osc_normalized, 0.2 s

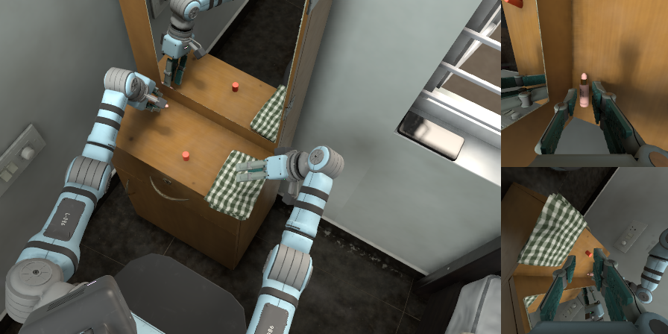R 517 35 135, -17 69 -71, -59 50 63, 30. L 612 393 42, 42 1 -91, -91 -3 -42, 26. Camera 72 -158 1226, 38 16 -91, 50 -87 5

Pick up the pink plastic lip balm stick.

[0.000, 0.000, 0.000, 0.000, 0.000, 0.000, 0.50, 0.037, -0.006, -0.074, 0.000, 0.000, 0.000, 0.56]
